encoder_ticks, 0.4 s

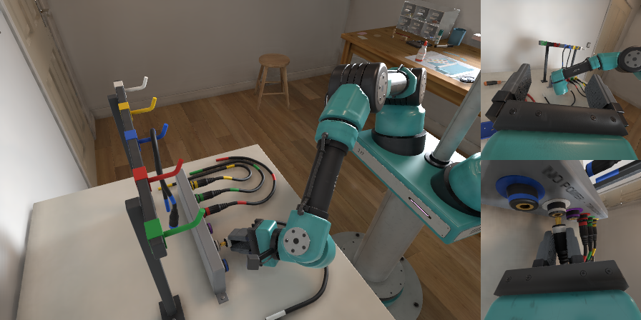R joints -33 76 62 86 -75 52, 736 97 59, 70 -61 -37, 5 -48 88, 21. L joints 56 3 135 96 93 24, 347 405 339, 85 -46 28, -47 -88 0, 94. Camera 864 480 665, -25 -72 -65, -94 33 1
1677,2910,2754,3026,1190,2635,21,2686,2081,3584,3136,3105,2324,94

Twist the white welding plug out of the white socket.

1674,2909,2760,3030,1183,2639,0,2686,2081,3584,3136,3105,2324,94
